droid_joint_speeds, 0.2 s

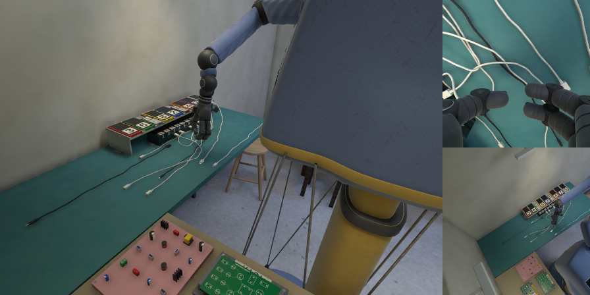R joints 90 46 -122 123 -53 -23 13, 590 -200 84, 14 12 -98, -84 55 -5, 20, tips 0 -22 159, 15 21 160, -15 21 160. Torso joints 849. Base. Camera -7 686 629, 40 -77 -49, -87 -49 5

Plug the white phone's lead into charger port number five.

[-0.04, -0.17, -0.09, 0.15, 0.06, -0.12, -0.81, 0.86, 0.000, 0.000, 0.000, 0.000, 0.000, 0.000, 0.000, 0.000, 0.000, -0.001, 0.000, 0.000, 0.00]
